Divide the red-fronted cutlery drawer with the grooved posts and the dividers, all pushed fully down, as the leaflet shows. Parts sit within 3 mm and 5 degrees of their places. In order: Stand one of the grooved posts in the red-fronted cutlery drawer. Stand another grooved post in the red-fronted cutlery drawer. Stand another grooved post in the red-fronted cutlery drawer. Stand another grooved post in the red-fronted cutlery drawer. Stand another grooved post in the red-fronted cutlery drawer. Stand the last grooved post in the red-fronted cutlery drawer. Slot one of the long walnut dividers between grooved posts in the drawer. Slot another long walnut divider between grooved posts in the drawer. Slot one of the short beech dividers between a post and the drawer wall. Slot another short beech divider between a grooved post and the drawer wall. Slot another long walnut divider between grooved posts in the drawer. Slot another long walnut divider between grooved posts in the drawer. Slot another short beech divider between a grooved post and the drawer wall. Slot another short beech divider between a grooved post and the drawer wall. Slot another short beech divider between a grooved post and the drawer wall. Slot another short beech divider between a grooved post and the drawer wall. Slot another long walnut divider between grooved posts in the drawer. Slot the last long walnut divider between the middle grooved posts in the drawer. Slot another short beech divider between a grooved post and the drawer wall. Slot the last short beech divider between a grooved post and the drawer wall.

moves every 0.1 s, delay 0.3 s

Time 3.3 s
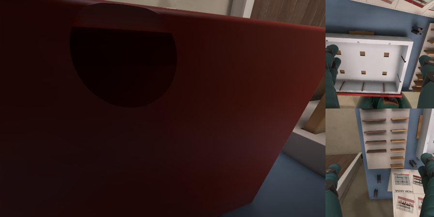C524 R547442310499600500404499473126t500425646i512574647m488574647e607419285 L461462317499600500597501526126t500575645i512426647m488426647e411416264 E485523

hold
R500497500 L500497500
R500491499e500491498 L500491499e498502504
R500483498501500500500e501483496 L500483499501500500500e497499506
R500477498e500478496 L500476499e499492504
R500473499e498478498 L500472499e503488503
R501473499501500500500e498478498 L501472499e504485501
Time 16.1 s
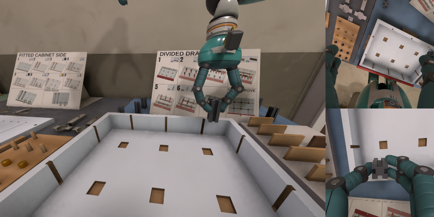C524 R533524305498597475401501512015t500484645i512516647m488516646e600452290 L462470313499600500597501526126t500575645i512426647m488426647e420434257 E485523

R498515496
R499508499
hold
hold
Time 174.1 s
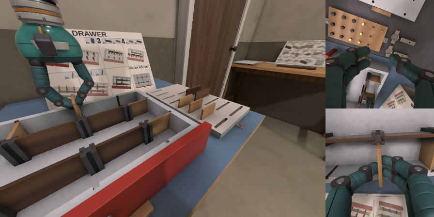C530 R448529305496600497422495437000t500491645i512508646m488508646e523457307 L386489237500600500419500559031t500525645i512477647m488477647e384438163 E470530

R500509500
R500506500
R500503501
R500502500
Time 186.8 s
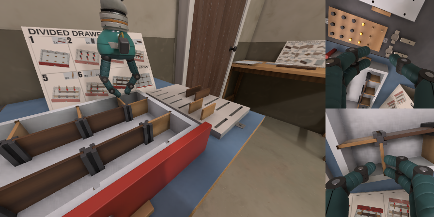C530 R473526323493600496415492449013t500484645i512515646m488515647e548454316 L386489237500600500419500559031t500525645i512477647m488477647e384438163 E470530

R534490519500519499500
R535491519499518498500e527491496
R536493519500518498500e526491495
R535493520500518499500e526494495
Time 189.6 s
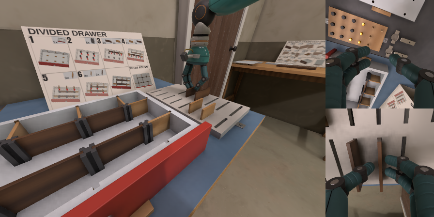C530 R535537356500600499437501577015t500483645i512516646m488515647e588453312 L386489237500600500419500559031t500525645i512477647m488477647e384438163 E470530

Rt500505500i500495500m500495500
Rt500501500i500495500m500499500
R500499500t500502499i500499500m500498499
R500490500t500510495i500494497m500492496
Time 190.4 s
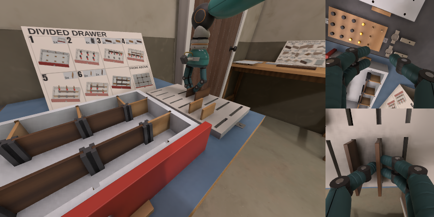C530 R535538356500600499437501577003t500488646i512509647m488509647e588454312 L386489237500600500419500559031t500525645i512477647m488477647e384438163 E470530

R468478468500484501500e491486500
R463484464500485501500t500521489
R462488463500485500500
R462493462500484500500
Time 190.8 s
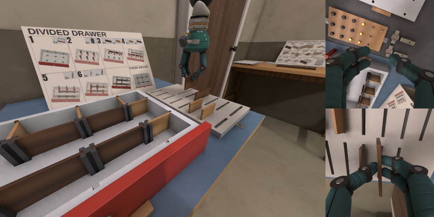C530 R528524350499600500425500566000t500491645i512508646m488507646e588448311 L386489237500600500419500559031t500525645i512477647m488477647e384438163 E470530

R462494462500484501500
R461494462500485501500e473495505
R461494462500485501500e469493504
R462495461500484501500e467495503
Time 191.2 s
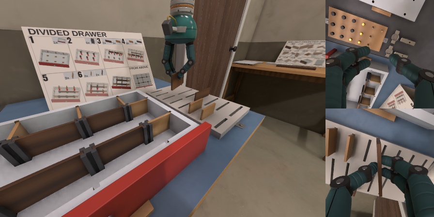C530 R514519336499600500413499549000t500491645i512508646m488507646e581445312 L387489237500600500419500559031t500525645i512477647m488477647e384439163 E470530

R462495461500484501500e465497502
R461495462500484501500e462498501
R461495462499485500500e460498499
R462494462499485500500e459498496
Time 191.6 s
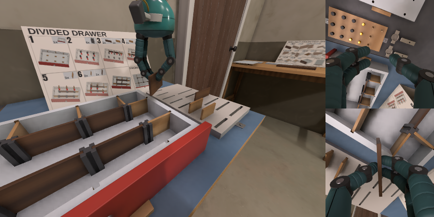C530 R495516317498600500403498523000t500491645i512508646m488507646e568443314 L387489237500600500419500559031t500525645i512477647m488477647e384438163 E470530

R461494462500484501500e459498493
R462495462500484501500e458499491
R462496462500485501500e458500489
R462497462500485501500e457501486
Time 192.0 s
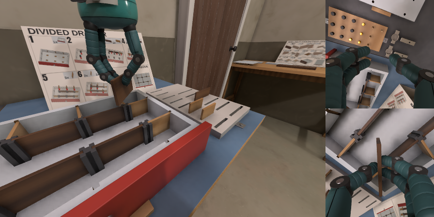C530 R478514300498600499400498500000t500491645i512508646m488507647e551442313 L387489237500600500419500559031t500525645i512477647m488477647e384438163 E470530

R461499462500484501500e458503483
R463505463499484501500e459507481
R465511466499484501500e462510481
R473517474500484501500
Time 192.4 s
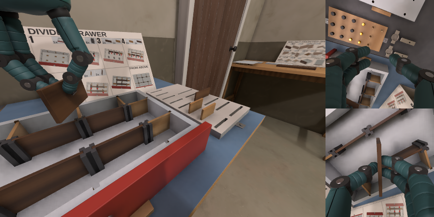C530 R463512286497600499402497479000t500491645i512508646m488507647e531441308 L386489237500600500419500559031t500525645i512477647m488477647e384438163 E470530

R482521482500485501500
R491519490499485502500
R496515496499486502500
R499508499500491501500
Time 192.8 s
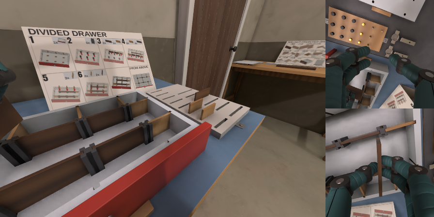C530 R446516269497600497412496453000t500491645i512508646m488507647e514446300 L386489237500600499419501559031t500525645i512477647m488477647e384439163 E470530

hold
hold
R500500500500500500500
hold
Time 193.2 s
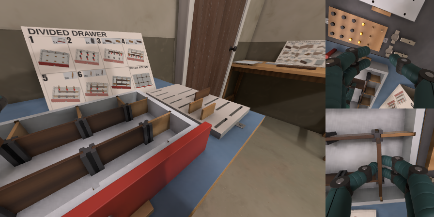C530 R443523266495600496422494437000t500491645i512508646m488507647e511451299 L387489237500600500419500559031t500525645i512477647m488477647e384438163 E470530

R500501501
R499502501501499500500
R498503501502499501500
R498502501
R499502501
R499502501
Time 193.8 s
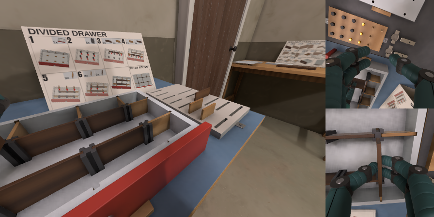C530 R443523267495600496423494437000t500491645i512508646m488507647e511451299 L386489237500600500419500559031t500525645i512477647m488477647e384438163 E470530

R500503500
hold
R500502500
R500502500
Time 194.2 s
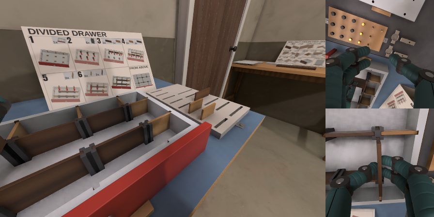C530 R442524267495600498423495436000t500491645i512508646m488507647e511452299 L387489237500600500419500559031t500525645i512477647m488477647e384438163 E470530

hold
hold
hold
R500508500
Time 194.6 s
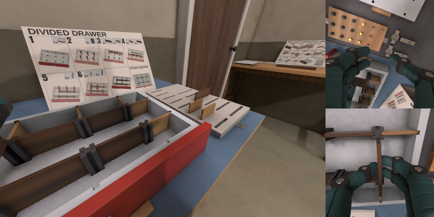C530 R442525267495600498423495436000t500491645i512508646m488507647e511452299 L387489237500600500419500559031t500525645i512477647m488477647e384438163 E470530

R500515500
R500519500
R500519500
R500517500e497506499
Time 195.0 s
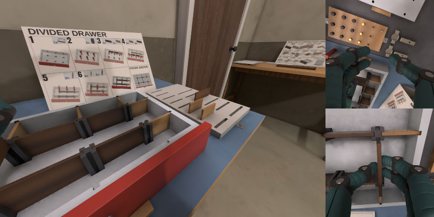C530 R442528267495600498423494436000t500491645i512508646m488507647e511453299 L386489237500600500419500559031t500525645i512477647m488477647e384438163 E470530

R500513500
R500508500
R500506500
hold
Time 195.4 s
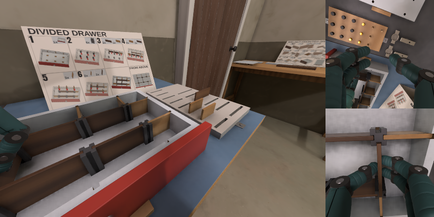C530 R442535267495600498423495436000t500491645i512508646m488507647e510457299 L386489237500600500419500559031t500525645i512477647m488477647e384438163 E470530

R500502500
hold
Rt500520490m500481491
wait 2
R500501500t500510495i500491496m500490495
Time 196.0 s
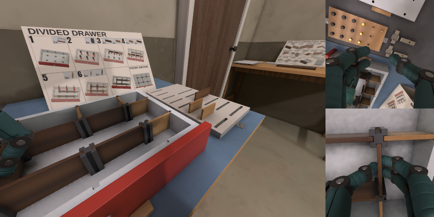C530 R442537267495600498423494436000t500491645i512508646m488507646e509458299 L386489237500600500419500559031t500525645i512477647m488477647e384438163 E470530

Rt500501500i500500501m500500501
Rt500499500i500502500m500502500
Rt500498500i500503500m500503500
Rt500497499i500503499m500503499
R500500500t500497500i500503500m500503500
Rt500497500m500503500
R500498500i500502500m500504500
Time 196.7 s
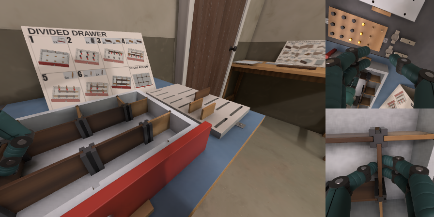C530 R442537267495600498423495436004t500488645i512510646m488510647e509459299 L386489237500600500419500559031t500525645i512477647m488477647e384438163 E470530

R500490500m500503500
R502481501500501500500i500502501
R508478507500507500500t500499501
R517480514500513499500t500498501i500502501m500501500
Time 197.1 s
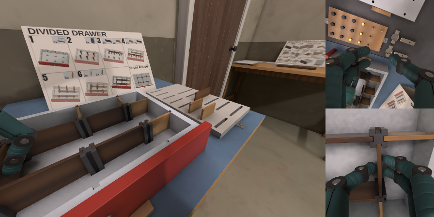C530 R442537267495600498423495436010t500485645i512513646m488513647e509458299 L387489237500600500419500559031t500525645i512477647m488477647e384438163 E470530

R528485522500516499500i500501500
R536489530500516499500t500499500e537486520
R540494533500516499500e542488520
R540496533500516499500e543491518
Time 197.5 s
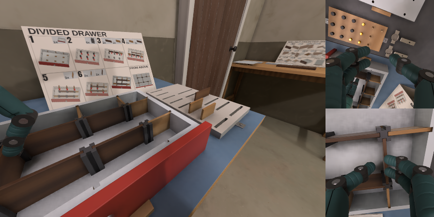C530 R445530269495600498419495442013t500484645i512515647m488515647e514453302 L386489237500600500419500559031t500525645i512477647m488477647e384438163 E470530

R540498533500516499500e544494516
R540498534500516499500e545495513
R541499534500515499500e545496510
R541500533500515499500e545496507
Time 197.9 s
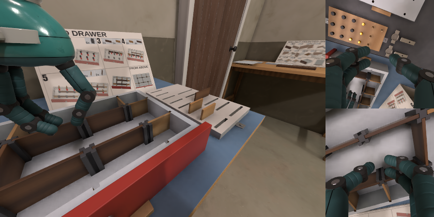C530 R463525284495600500406496466015t500483646i512515647m488516647e532448310 L386489237500600500419500559031t500525645i512477647m488477647e384438163 E470530

R541499533500516499500e544497504
R541498533500516499500e544497501
R541499533499516499500e543498498
R540500533499516499500e541498496
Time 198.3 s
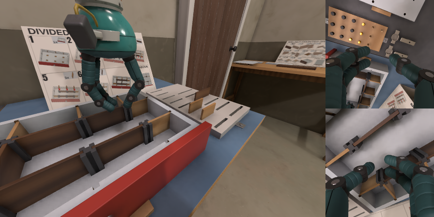C530 R481525298496600501401496489015t500483646i512516647m488516647e552446315 L386489237500600500419500559031t500525645i512477647m488477647e384438163 E470530

R540499534500516499500
R541500534500515499500
R541499534500515499500
R541499533500516499500
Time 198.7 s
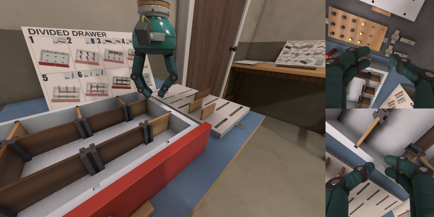C530 R499524313497600501401497514015t500483646i512516647m488516647e571445314 L387489237500600500419500559031t500525645i512477647m488477647e384438162 E470530

R540500533500516499500
R540501533500516499500e524499490
R539504533500516499500e520499491
R537506531500516500500e516502493
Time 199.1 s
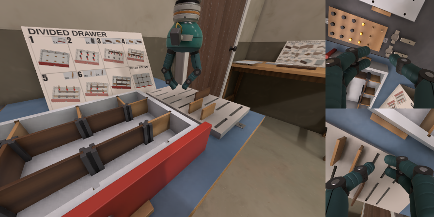C530 R515524326498600501406498534015t500483646i512516647m488516647e587446311 L386489237500600500419500559031t500525645i512477647m488477647e384438163 E470530

R531510525499515499500e512504495
R524512519500515499500
R514513512500516499500
R507512506500515500500
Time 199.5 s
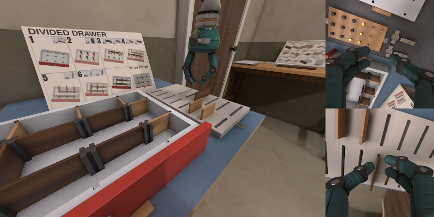C530 R534526342499600500419499559015t500483646i512516647m488516647e597446307 L386489237500600500419500559031t500525645i512477647m488477647e384438163 E470530

R502507502500509500500
hold
hold
R499504500
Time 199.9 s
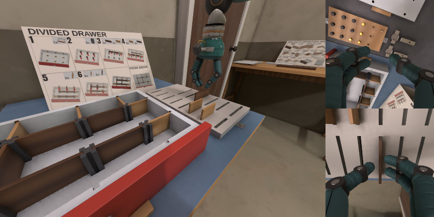C530 R542531347500600500435500576015t500483646i512516647m488516647e598448306 L386489237500600500419500559031t500525645i512477647m488477647e384438163 E470530

R499509500
R499514500
R500515500t500505500i500495500m500495500
R500512500i500494500
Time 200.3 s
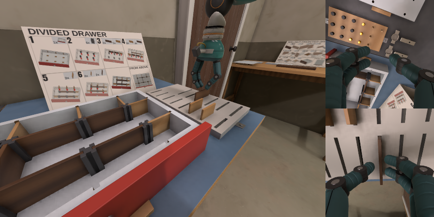C530 R542532348500600500437500578015t500483646i512516647m488516647e598449307 L387489237500600500419500559031t500525645i512477647m488477647e384438163 E470530

R500508500t500505500m500495500
Rt500505500i500494500m500494500
Rt500505500i500494500m500494500
Rt500501500i500499500m500494500
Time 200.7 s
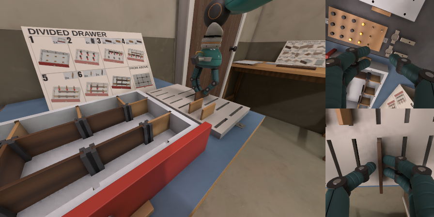C530 R542538348500600500437500578009t500486646i512512647m488513647e597451308 L387489237500600500419500559031t500525645i512477647m488477647e384438163 E470530

Rt500506498i500495498m500496498
R500499500t500515492i500489494m500490494
R500490500t500523487i500483491m500484491
R499479499500498500500t500523487i500482491m500483491
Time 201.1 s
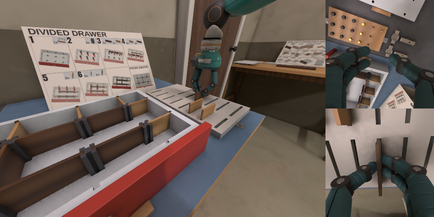C530 R542539348500600500437500578003t500489647i512509648m488509648e597452308 L386489237500600500419500559031t500525645i512477647m488477647e384438163 E470530

R493471494500491501500m500482491
R485469487500485501500i500482491e499486497
R475473480500482500500
R466479473500481500500
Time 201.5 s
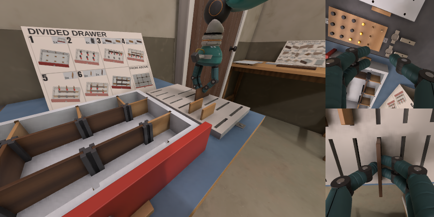C530 R542534347500600500436500577000t500491645i512508647m488508646e598450307 L387489237500600500419500559031t500525645i512477647m488477647e384438163 E470530

R463486470500481500500
R462489469501482501500
R461493468500482501500e477495508
R461495468500482501500e472495509
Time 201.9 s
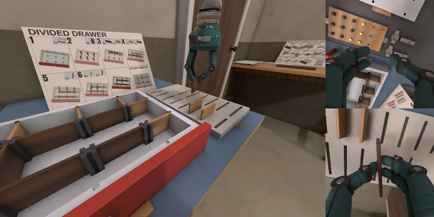C530 R531523339499600500419499558000t500491645i512508647m488508646e595445307 L387489237500600500419500559031t500525645i512477647m488477647e384439163 E470530

R461496468500482501500e470497509
R461497468500481501500e468498508
R461496468500481501500
R461497468500482501500
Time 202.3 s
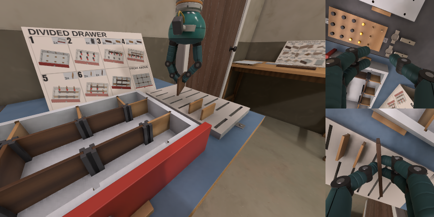C530 R516520327498600501407498536000t500491645i512508647m488508646e585443310 L387489237500600500419500559031t500525645i512477647m488477647e384439163 E470530

R461497468500482501500
R461496468500481501500
R461497468499482501500e458498500
R461499468499482501500e457498497
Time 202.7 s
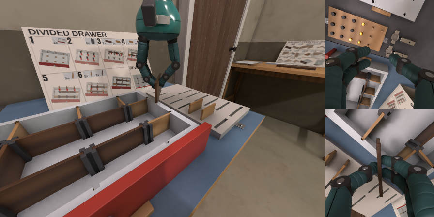C530 R497518311497600500400497505000t500491645i512508647m488508646e570443314 L387489237500600500419500559031t500525645i512477647m488477647e384439163 E470530

R462501469500482501500
R463503470500481501500
R469509474499481501500
R475511480500482501500
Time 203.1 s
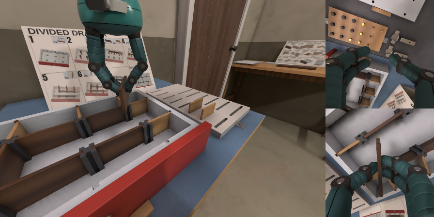C530 R479517297496600499403496477000t500491645i512508647m488508646e552442314 L386489237500600499419500559031t500525645i512477647m488477647e384438163 E470530

R485511488500482501500
R493511494499483501500
R498507498499489501500
hold
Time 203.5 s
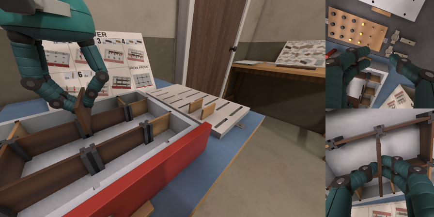C530 R465520286496600498413495451000t500491645i512508647m488508646e536446311 L386489237500600500419500559031t500525645i512477647m488477647e384438163 E470530

R500500500
hold
hold
R500501500
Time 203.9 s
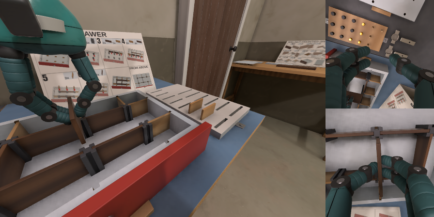C530 R463523284495600496423494437000t500491645i512508647m488508646e534449311 L387489237500600500419500559031t500525645i512477647m488477647e384438163 E470530

R500502500501501499500
R500503500501501498500
R500503500e496497498
R500503500
R500503500
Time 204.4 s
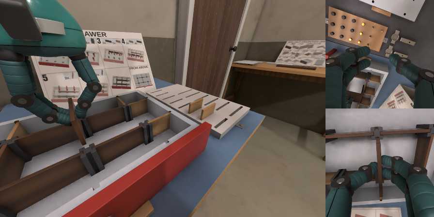C530 R464523284496600497422495438000t500491645i512508647m488508646e534449311 L386489237500600500419500559031t500525645i512477647m488477647e384438163 E470530

hold
R500502500
R500502500
R500503500
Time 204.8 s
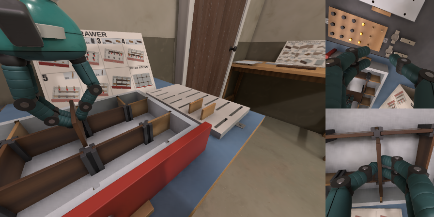C530 R464525284497600497422496438000t500491645i512508647m488508646e533449311 L387489237500600500419500559031t500525645i512477647m488477647e384438163 E470530

hold
hold
hold
R500507500
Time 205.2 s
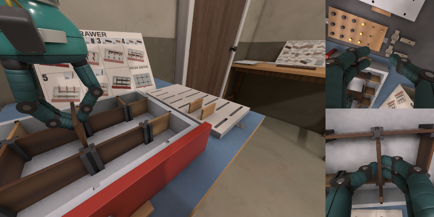C530 R464526284497600497422496438000t500491645i512508647m488508646e533450311 L387489237500600500419500559031t500525645i512477647m488477647e384438163 E470530

R500515500
R500519500
R500518500
R501517500
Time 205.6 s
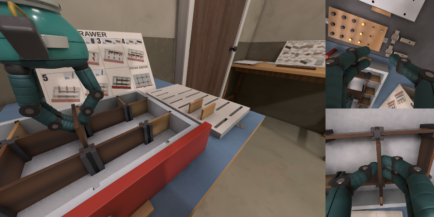C530 R464528284497600497422496438000t500491645i512508647m488508646e532450311 L386489237500600500419500559031t500525645i512477647m488477647e384438163 E470530

R500514500
R500509499
R500505500
R500503500
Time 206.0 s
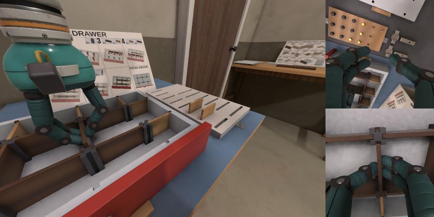C530 R464536284497600497422496438000t500491645i512508647m488508646e531455311 L387489237500600500419500559031t500525645i512477647m488477647e384438163 E470530

R500502500
hold
hold
Rt500511495i500490496m500491496
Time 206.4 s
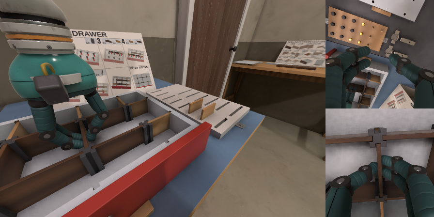C530 R463538284497600497422496438000t500491645i512508647m488508646e531457311 L387489237500600500419500559031t500525645i512477647m488477647e384439163 E470530

R500500500t500500501i500499500m500499500
Rt500498500i500501500m500501500
Rt500498500i500503500m500503500
Rt500497499i500504500m500504500
Rt500496500i500506500m500506500
Rt500496500i500504500m500504500
Rt500498500
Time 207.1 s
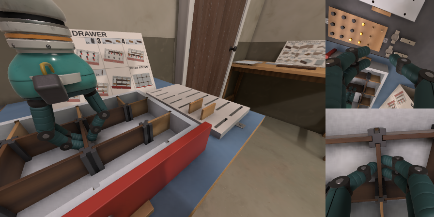C530 R464537284497600497422496438004t500488646i512510647m488510647e531457311 L386489237500600500419500559031t500525645i512477647m488477647e384438163 E470530

R500493501
R501483501500501500500
R506473503500507500500e508480500
R513469507500514499500t500499500i500501500m500501500
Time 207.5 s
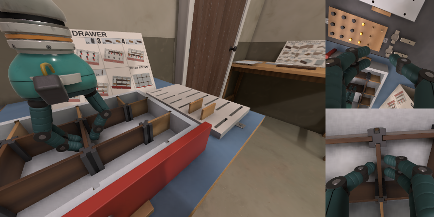C530 R464537284497600497422496438013t500484645i512515647m488515647e531457311 L387489237500600500419500559031t500525645i512477647m488477647e384438163 E470530

R521470513501518499500
R528476517500518499500
R532482520500518499500t500499500
R534486521500518499500
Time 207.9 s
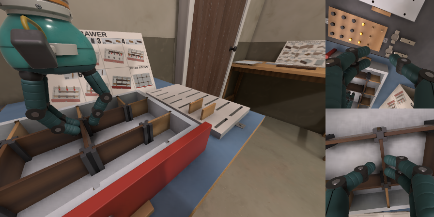C530 R465529285497600497417496444013t500484645i512515647m488515647e535450312 L387489237500600500419500559031t500525645i512477647m488477647e384438163 E470530

R535489521500518500500
R536491521500519500500e540490500
R536493521500519499500e538491498
R535493521500518499500e537494496
